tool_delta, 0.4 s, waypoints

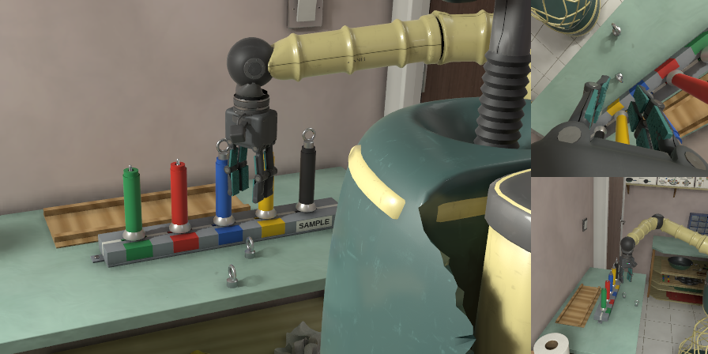R -17 564 1325, 0 100 0, -82 0 57, 42. Base. Camera 709, 1 38 92, 100 -2 0

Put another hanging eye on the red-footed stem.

R501499545500500408500 B500500500
